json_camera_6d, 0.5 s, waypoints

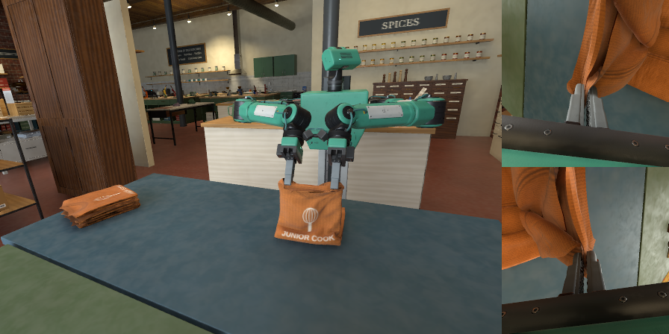R 111 43 785, -15 96 -25, -32 -28 -90, 5. L 233 52 739, -16 95 -25, 32 29 90, 4. Base. Camera 459, -5 -95 -30
{"right": {"position": [0.111, 0.043, 0.785], "rotation": [0.934, 0.060, -0.351, -0.322, -0.284, -0.903], "gripper": 0.005}, "left": {"position": [0.233, 0.052, 0.739], "rotation": [-0.935, -0.067, 0.349, 0.317, 0.289, 0.903], "gripper": 0.004}, "base": [0.000, 0.000, 0.000]}

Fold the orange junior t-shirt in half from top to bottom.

{"right": {"position": [0.131, 0.072, 0.840], "rotation": [0.934, 0.060, -0.352, -0.321, -0.293, -0.901], "gripper": 0.004}, "left": {"position": [0.254, 0.081, 0.795], "rotation": [-0.935, -0.066, 0.350, 0.317, 0.293, 0.902], "gripper": 0.004}, "base": [0.000, 0.000, 0.000]}
